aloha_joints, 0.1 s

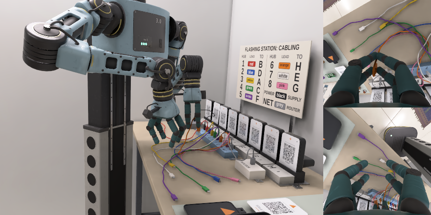R joints 38 64 -68 129 63 -73 -118, 323 -167 159, 1 20 -98, -100 0 -1, 38, tips 19 -27 131, 19 27 131, -19 28 131, -19 -27 131. L joints -8 -5 -40 124 -11 -111 -29, 309 19 171, 15 -9 -99, -45 88 -14, 0, tips 18 4 131, 19 -5 133, -19 -12 129, -19 5 129. Torso joints 841. Base. Camera 780 -843 407, -57 80 -18, 81 59 3
[-0.141, -0.093, -0.694, 2.158, -0.197, -1.936, -0.514, 0.00, 0.018, 0.004, 0.131, 0.019, -0.005, 0.133, -0.019, -0.012, 0.129, -0.019, 0.005, 0.129, 0.659, 1.120, -1.185, 2.260, 1.093, -1.274, -2.064, 0.34, 0.019, -0.027, 0.131, 0.019, 0.027, 0.131, -0.019, 0.028, 0.131, -0.019, -0.027, 0.131, 0.841, 0.000, 0.000, 0.000]

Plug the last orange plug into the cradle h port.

[-0.132, -0.101, -0.692, 2.145, -0.197, -1.936, -0.514, 0.00, 0.019, -0.024, 0.111, 0.019, 0.038, 0.095, -0.019, 0.021, 0.106, -0.019, -0.030, 0.102, 0.660, 1.121, -1.183, 2.249, 1.101, -1.270, -2.076, 0.34, 0.019, -0.027, 0.131, 0.019, 0.027, 0.131, -0.019, 0.028, 0.131, -0.019, -0.027, 0.131, 0.841, 0.028, -0.023, 0.000]
